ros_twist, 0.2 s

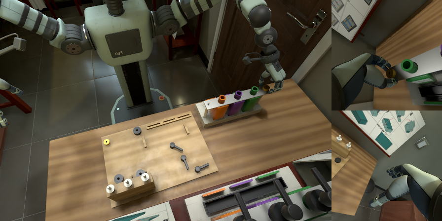R 475 -328 1138, 1 0 -100, 96 -29 0, 81, tips 13 -10 103, 18 89 104, 3 90 105, -11 90 102. L 492 507 932, -1 0 -100, -91 -42 1, 32, tips 13 -17 105, 20 -62 105, 5 -61 106, -8 -34 56. Base. Camera 852 -2 1536, -52 12 -84, 28 96 -3

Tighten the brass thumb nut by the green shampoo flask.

right_twist: {linear: {x: 0.001, y: -0.003, z: -0.001}, angular: {x: 0.00, y: 0.00, z: 0.00}}
right_gripper: {position: 0.081}
right_thumb: {thumb_x: 0.000, thumb_y: 0.000, thumb_z: 0.000}
right_index: {index_x: 0.000, index_y: 0.000, index_z: 0.000}
right_middle: {middle_x: 0.000, middle_y: 0.000, middle_z: 0.000}
right_ring: {ring_x: 0.000, ring_y: 0.000, ring_z: 0.000}
left_twist: {linear: {x: 0.004, y: -0.001, z: 0.001}, angular: {x: -0.02, y: 0.02, z: 2.06}}
left_gripper: {position: 0.022}
left_thumb: {thumb_x: 0.000, thumb_y: -0.010, thumb_z: 0.000}
left_index: {index_x: 0.000, index_y: 0.006, index_z: 0.000}
left_middle: {middle_x: 0.000, middle_y: 0.014, middle_z: 0.000}
left_ring: {ring_x: 0.000, ring_y: 0.000, ring_z: 0.000}
cmd_vel: {linear: {x: 0.000, y: 0.000}, angular: {z: 0.00}}
